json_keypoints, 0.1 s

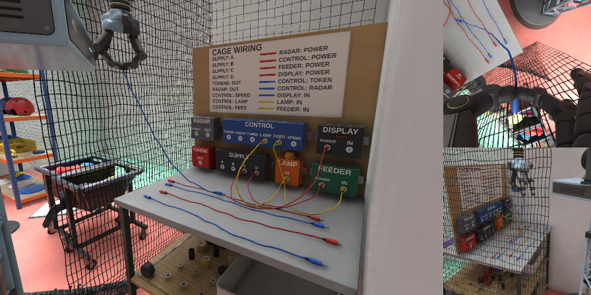R 242 418 476, -6 8 -100, -100 -6 6, 0, tips 0 -13 158, 30 95 176, 0 7 161, -30 95 176. Base. Camera 228 -478 390, 38 90 -22, 92 -39 0
{"arm": {"points": [248.8, 408.8, 595.8, 251.6, 418.5, 475.8, 231.6, 417.4, 476.9], "thumb": [0.0, -13.0, 158.1], "index": [30.3, 95.5, 176.2], "middle": [0.0, 7.4, 160.5], "ring": [-30.3, 94.6, 175.8]}, "base": [0.0, 0.0, 0.000]}

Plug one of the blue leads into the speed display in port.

{"arm": {"points": [249.7, 409.3, 596.0, 252.5, 419.0, 476.0, 232.6, 417.9, 477.1], "thumb": [0.0, -1.1, 150.8], "index": [30.3, 95.1, 176.3], "middle": [0.0, -11.0, 148.2], "ring": [-30.3, 95.4, 175.9]}}
